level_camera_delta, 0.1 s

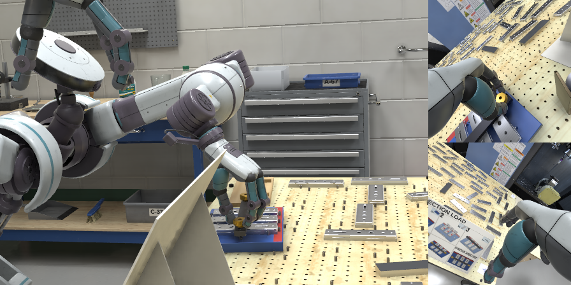R -191 78 904, 0 100 0, 98 0 -22, 119, tips 21 -14 152, 30 130 154, 6 130 155. L 31 448 1443, 1 100 2, -89 0 46, 19, tips 23 -37 153, 34 -79 154, 9 -74 154. Camera 521, -1 19 98, 100 6 0

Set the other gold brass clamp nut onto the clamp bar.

R499500499500500500500t500500500i500500500m500500500 L500500499499547501485t501478493i498515495m500507497
